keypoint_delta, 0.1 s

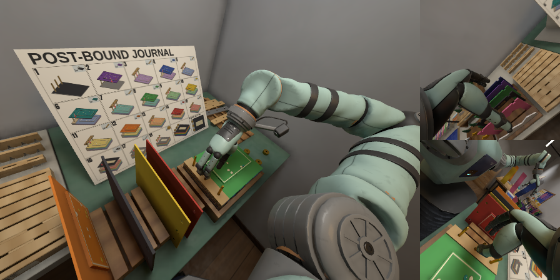R 72 284 198, -4 99 -14, -72 -13 -68, 32, tips 13 17 104, 18 62 106, 3 62 106. L -386 178 -73, 0 100 0, 68 0 -73, 81, tips 13 10 103, 18 -89 104, 3 -90 105. Base. Head -44 32. Camera 412, 16 69 71, 98 -22 0

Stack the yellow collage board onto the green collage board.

R500498500501501500501501500t499499500i500500500m500501500 L500500500 B500500500
